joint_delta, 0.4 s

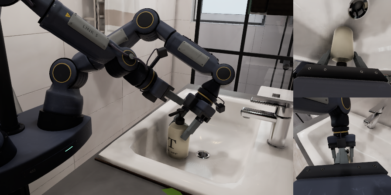R joints -54 46 -13 96 -44 -2 37, 487 232 194, 53 63 -58, 77 -64 0, 0. L joints 18 49 9 67 0 91 44, 492 239 90, -42 -49 -76, 77 -64 0, 70. Torso joints 479. Camera 743 -447 471, -45 82 -35, 87 49 3

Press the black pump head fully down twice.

R490515482497508482502500 L500501500500501500500492
